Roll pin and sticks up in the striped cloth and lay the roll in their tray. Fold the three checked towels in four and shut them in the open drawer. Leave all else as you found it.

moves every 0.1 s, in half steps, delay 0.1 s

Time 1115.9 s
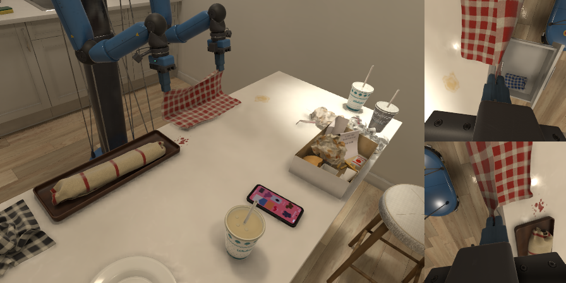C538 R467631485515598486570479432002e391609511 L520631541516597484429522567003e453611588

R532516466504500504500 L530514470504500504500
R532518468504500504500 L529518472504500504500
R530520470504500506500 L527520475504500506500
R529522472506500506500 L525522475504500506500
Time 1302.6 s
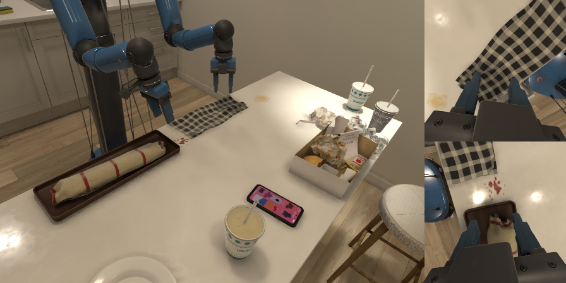C538 R468631439528596507572484432059e396601486 L519635499510599490401511508048e465604563

R472492467506498494500 L456500464496470504500
R472490469504498494500 L456500462496470504500
R472490469504498494500 L456502462498470504500
R472490469504500492500 L456504460498468502500
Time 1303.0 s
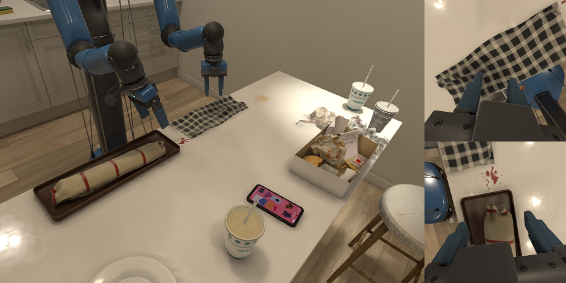C538 R462629432532594511572483432094e393601482 L509635491510599491402508484043e462603559

R472492469504500492500 L454504460498468502500
R472490469504498494500 L452504461498470504500
R474490471506498494500 L452506461498470504500
R476490471506498494500 L454506458498468504500
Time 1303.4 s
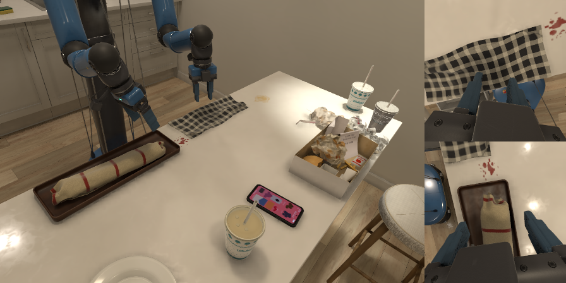C538 R456627425537592514571481433094e391600478 L499636482510599493408506461043e459602554

R476492471504498494500 L454508456498468504500
R476490471504500494500 L452508457498470502500
R477490473504500494500 L450508457498470502500
R477490475504498494500 L452508459496470504500
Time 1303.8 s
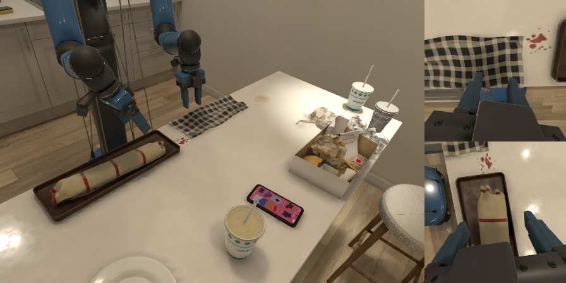C538 R451625419542589518571480432094e388598474 L488638473509599494420504440043e456599548

R481492481504498496500 L462506466498476502500
R487494487502500496500 L473504475498484502500
R496496492 L485502487498492502500
R498498498500500500500
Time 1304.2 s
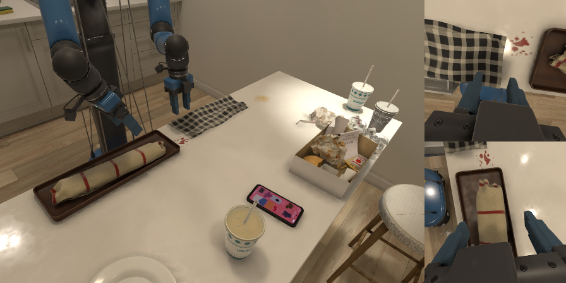C538 R447624415545587520571479433094e387597471 L481640466509599494431502428043e454597544

hold
L500500502500500500500
L500502500
L502512496502500500500
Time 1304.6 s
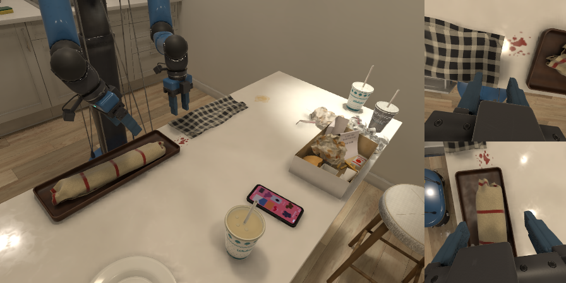C538 R447624415545587520571479433094e387597471 L481640466508599494431502428043e454597544

L506524492504502500500
L507538490508504502500
L509546489510504501500
L506544492508502502500
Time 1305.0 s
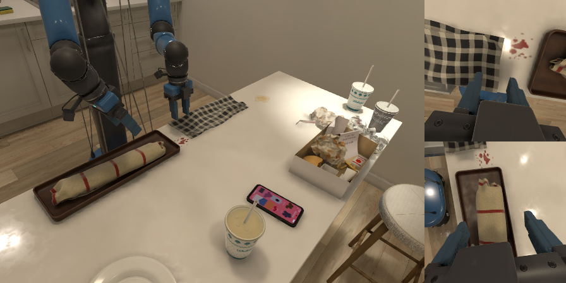C538 R447624415545587520571479433094e387597471 L482646464508600499430504429043e455594540

L502540498508502502500
L500538500506502504500
L498532500
L498524502502500502500
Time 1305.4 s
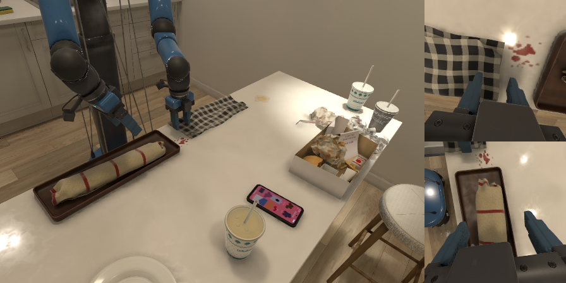C538 R447624415545587520571479433094e387597471 L483655463506600504429507430043e456591537

L498514502
L500506500
hold
hold
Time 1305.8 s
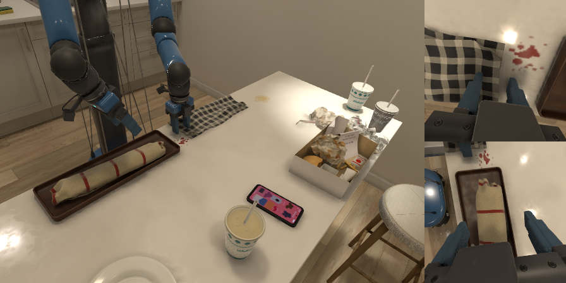C538 R447624415545587520571479433094e387597471 L482658463505600505429507430043e457590536

hold
hold
L500502502
hold
L500502500
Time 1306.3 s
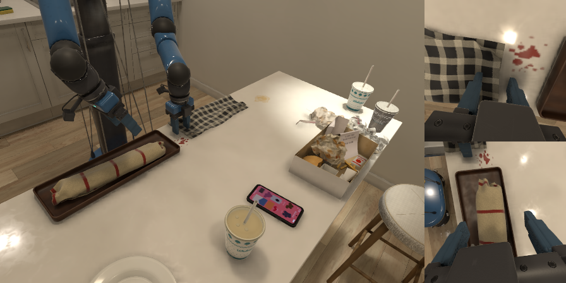C538 R447624415545587520571479433094e387597471 L482659463505600505429507430043e457591537

L500502500
hold
L500500500500500500493
hold
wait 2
